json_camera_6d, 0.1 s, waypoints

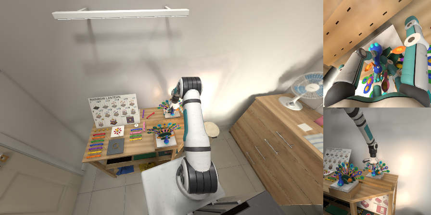R 113 37 1115, -4 62 79, -15 -78 61, 13, tips 0 -13 146, 93 -30 144, 8 11 147, -10 13 146, -98 -32 142. Base. Camera 938, 0 -67 -74
{"arm": {"position": [0.113, 0.037, 1.115], "rotation": [-0.988, 0.095, -0.125, -0.152, -0.781, 0.605], "gripper": 0.013, "thumb": [0.000, -0.013, 0.146], "index": [0.093, -0.030, 0.144], "middle": [0.008, 0.011, 0.147], "ring": [-0.010, 0.013, 0.146], "little": [-0.098, -0.032, 0.142]}, "base": [0.000, 0.000, 0.000]}

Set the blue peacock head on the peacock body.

{"arm": {"position": [0.113, 0.036, 1.116], "rotation": [-0.989, 0.095, -0.113, -0.144, -0.782, 0.606], "gripper": 0.000, "thumb": [0.000, -0.009, 0.144], "index": [0.094, -0.030, 0.143], "middle": [0.005, 0.008, 0.144], "ring": [-0.007, 0.010, 0.144], "little": [-0.099, -0.032, 0.140]}, "base": [0.000, 0.000, 0.000]}
